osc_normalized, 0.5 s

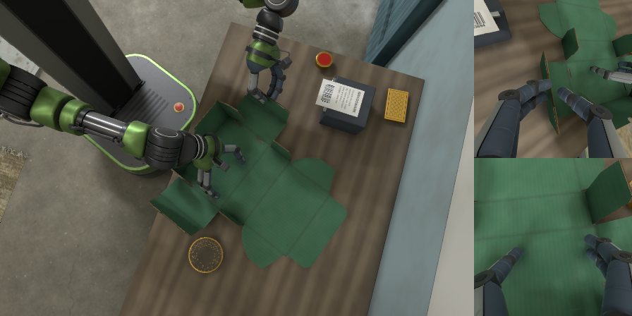R 595 -28 21, 54 -6 -84, -3 -100 5, 98, tips 0 -57 145, 12 56 147, -12 59 145. L 551 198 89, 48 -34 -81, -24 -94 25, 11, tips 0 15 145, 12 -11 146, -12 -15 147. Base. Camera 710 -116 929, -14 15 -98, 78 63 -1

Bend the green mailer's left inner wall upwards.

[-0.001, -0.002, 0.000, 0.000, 0.000, 0.000, -0.54, 0.000, 0.000, 0.000, 0.000, 0.000, 0.000, 0.000, 0.000, 0.000, 0.023, 0.086, -0.332, 0.019, 0.306, 0.162, 0.82, 0.000, 0.000, 0.000, 0.000, -0.024, 0.006, 0.000, 0.000, 0.000, 0.000, 0.000, 0.000]
